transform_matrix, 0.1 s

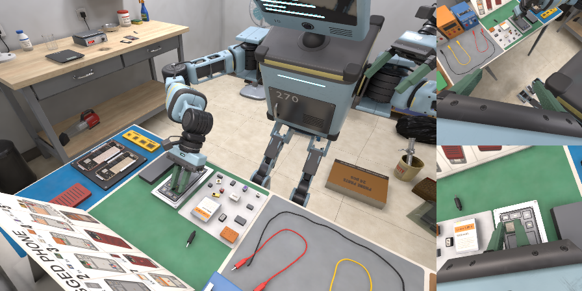R 656 -167 890, 53 -1 -85, -1 -100 0, 22. L 260 234 1189, 47 -42 -77, -76 -64 -11, 110. Base. Camera 984 209 1452, -63 -44 -64, -57 82 0
right matrix: 0.848 -0.015 0.530 0.656 -0.010 -1.000 -0.011 -0.167 0.530 0.004 -0.848 0.890; gripper: 0.022
left matrix: 0.451 -0.758 0.471 0.260 -0.638 -0.643 -0.423 0.234 0.624 -0.109 -0.774 1.189; gripper: 0.110
base: 0.000 0.000 0.000

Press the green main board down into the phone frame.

right matrix: 0.848 -0.015 0.530 0.659 -0.011 -1.000 -0.011 -0.170 0.530 0.004 -0.848 0.891
